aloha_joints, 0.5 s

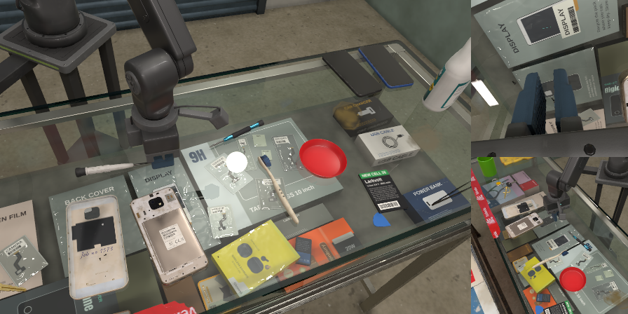R joints 23 32 104 2 43 116, 386 -210 13, 3 2 -100, 63 -77 1, 12. Camera 609 -551 537, -16 60 -79, 92 38 10
[0.399, 0.554, 1.818, 0.040, 0.749, 2.027, 0.13]

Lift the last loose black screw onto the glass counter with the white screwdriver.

[0.400, 0.555, 1.818, 0.040, 0.750, 2.026, 0.06]
